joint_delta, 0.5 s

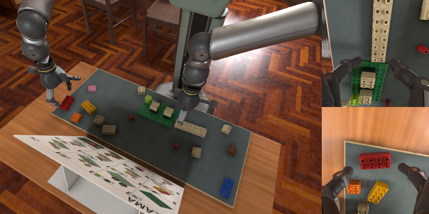R joints 99 33 -125 67 -64 18 -69, 640 -327 64, 0 0 -100, -97 -26 0, 77, tips 0 -48 145, 23 100 131, 0 47 147, -23 101 131. L joints 101 31 -117 106 -66 2 -12, 498 152 74, 1 -1 -100, 100 7 1, 45, tips 0 32 145, 23 -101 131, 0 -30 147, -23 -102 129. Torso joints 672. Base. Camera 922 233 688, -55 -23 -80, -45 89 5

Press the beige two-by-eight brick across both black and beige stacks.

R500500500500500500500501t500500500i500502498m500500500r500503497 L497553483500508490456501t500500500i500498498m500500500r500500500 B500500500
